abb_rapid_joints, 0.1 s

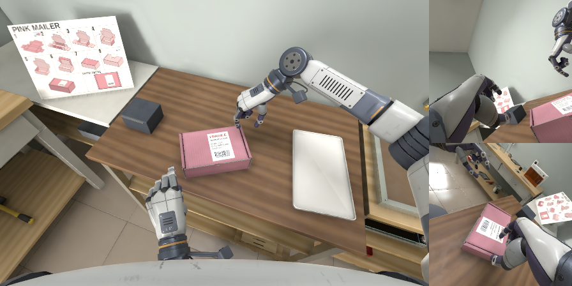R joints 65 35 -68 81 102 -74 -56, 550 -107 160, -7 0 -100, -8 100 0, 27, tips 15 18 125, 15 76 126, 6 43 75, -10 40 66, -22 39 59. L joints 0 31 -78 129 87 92 -92, 346 99 181, 88 12 -47, -44 -18 -88, 30, tips 15 -15 125, 15 -78 126, 6 -43 74, -10 -40 66, -22 -39 60. Torso joints 775. Base. Head 0 55. Camera 122 0 657, 58 0 -81, 0 -100 0
T_ROB_R: MoveAbsJ [65.3,35.4,-68.4,81.1,101.9,-74.3,-55.9], vmax, fine, tool0;
T_ROB_R: g_MoveTo 26.8;
T_ROB_R: Set_thumb [15.1,17.7,124.7];
T_ROB_R: Set_index [15.0,75.9,125.5];
T_ROB_R: Set_middle [6.4,43.1,74.6];
T_ROB_R: Set_ring [-9.7,40.4,66.0];
T_ROB_R: Set_little [-21.6,39.4,59.3];
T_ROB_L: MoveAbsJ [-0.3,31.4,-78.2,128.8,86.6,91.6,-92.0], vmax, fine, tool0;
T_ROB_L: g_MoveTo 30.1;
T_ROB_L: Set_thumb [15.1,-15.3,124.5];
T_ROB_L: Set_index [15.1,-77.7,125.8];
T_ROB_L: Set_middle [6.5,-43.2,74.2];
T_ROB_L: Set_ring [-9.9,-39.9,66.2];
T_ROB_L: Set_little [-21.6,-38.7,59.8];
Set_torso [775.3];
Set_base [0.0,0.0,0.0];
Set_head [-0.1,54.5];

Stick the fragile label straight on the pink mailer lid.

T_ROB_R: MoveAbsJ [64.7,42.5,-65.9,85.1,103.4,-76.2,-56.0], vmax, fine, tool0;
T_ROB_R: g_MoveTo 26.7;
T_ROB_R: Set_thumb [15.0,17.0,124.3];
T_ROB_R: Set_index [14.8,76.4,125.3];
T_ROB_R: Set_middle [6.3,43.3,74.7];
T_ROB_R: Set_ring [-9.7,40.4,66.3];
T_ROB_R: Set_little [-21.2,39.5,59.0];
T_ROB_L: MoveAbsJ [-0.4,31.4,-78.2,128.8,86.5,91.6,-92.1], vmax, fine, tool0;
T_ROB_L: g_MoveTo 30.0;
T_ROB_L: Set_thumb [15.1,-15.5,124.5];
T_ROB_L: Set_index [14.9,-77.6,125.9];
T_ROB_L: Set_middle [6.5,-43.2,74.3];
T_ROB_L: Set_ring [-10.0,-39.8,66.1];
T_ROB_L: Set_little [-21.1,-39.2,59.4];
Set_base [-0.1,0.0,0.0];
